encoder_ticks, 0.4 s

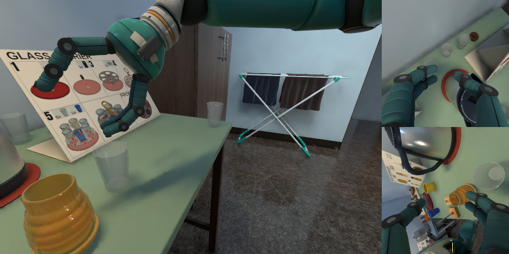R joints 61 79 -42 120 -69 47 -37, 446 -121 184, 13 76 -64, -11 -63 -77, 77, tips 0 -47 146, 12 47 146, -12 47 147. L joints 107 40 -61 53 -104 75 -70, 742 122 263, 45 -14 -88, -27 -96 1, 30, tips 0 24 145, 12 -23 147, -12 -23 146. Torso joints 433. Base. Head -44 22. Camera 170 -65 247, 67 -64 -37, -70 -72 0
2742,2948,1570,3414,1268,2579,1623,77,0,-47,146,12,47,146,-12,47,147,3267,2504,1354,2650,864,2906,1256,30,0,24,145,12,-23,147,-12,-23,146,433,0,0,2048,1547,2297

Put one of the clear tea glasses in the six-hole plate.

2764,2918,1569,3376,1252,2662,1455,81,0,-50,146,12,49,146,-12,49,147,3197,2549,1338,2700,778,2774,1338,82,0,50,146,12,-49,147,-12,-49,147,433,0,0,2048,1548,2298
